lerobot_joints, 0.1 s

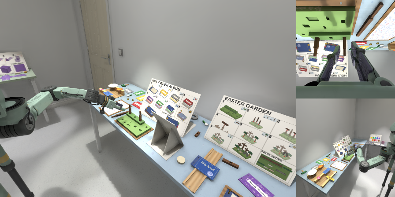R joints -63 87 82 133 -46 -81 -70, 762 -21 916, 77 0 -64, 1 100 1, 31. Torso joints 616. Base. Camera 308 -764 1439, 62 64 -46, 73 -69 2
{"j1.pos": -62.5, "j2.pos": 86.6, "j3.pos": 81.6, "j4.pos": 133.2, "j5.pos": -46.0, "j6.pos": -81.0, "j7.pos": -70.1, "grip.pos": 26, "t1.pos": 615.6, "forward.pos": 0.0, "left.pos": 0.0, "turn_left.pos": 0.0}

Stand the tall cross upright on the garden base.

{"j1.pos": -64.2, "j2.pos": 88.2, "j3.pos": 79.7, "j4.pos": 129.2, "j5.pos": -54.9, "j6.pos": -80.3, "j7.pos": -62.2, "grip.pos": 26, "t1.pos": 615.7, "forward.pos": 0.0, "left.pos": 0.0, "turn_left.pos": 0.0}
